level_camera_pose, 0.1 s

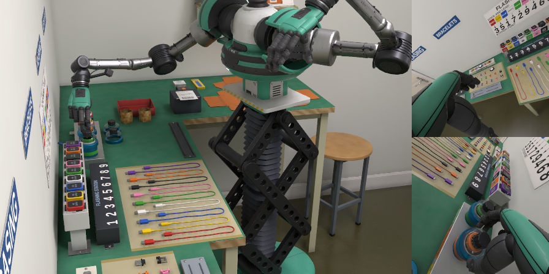R -420 730 1796, 0 100 0, 12 0 -99, 60, tips 15 9 124, 24 84 126, 6 84 125, -10 40 66, -21 39 60. L 206 355 1293, 0 100 0, 88 0 48, 96, tips 15 12 123, 21 -106 124, 4 -106 125, -13 -107 122, -28 -104 102. Base. Camera 1634, 0 39 92, 100 0 0
R395683699500600500512500401060t500500500i500500500m500500500r500500500l500500500 L552589573500600500588500548096t500500500i500500500m500500500r500500500l500500500 B500500500

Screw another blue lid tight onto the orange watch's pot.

R395683699500600500511500401052t500505500i500495500m500495500 L551589573
